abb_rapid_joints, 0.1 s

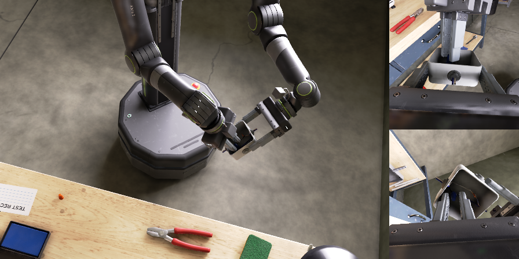R joints 17 -1 96 25 -89 156, 547 -107 40, 31 46 -83, -58 79 22, 18. L joints 29 -8 64 55 -84 79, 545 -60 45, -4 -87 -50, -95 18 -25, 85. Torso joints 855. Camera 948 -561 1117, -40 30 -87, 51 86 7
T_ROB_R: MoveAbsJ [16.8,-1.2,95.7,25.1,-89.3,156.3], vmax, fine, tool0;
T_ROB_R: g_MoveTo 18.3;
T_ROB_L: MoveAbsJ [28.9,-7.8,64.2,54.6,-84.2,78.9], vmax, fine, tool0;
T_ROB_L: g_MoveTo 84.5;
Set_torso [855.4];

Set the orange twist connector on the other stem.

T_ROB_R: MoveAbsJ [16.7,0.2,99.2,26.5,-92.3,157.9], vmax, fine, tool0;
T_ROB_L: g_MoveTo 74.8;
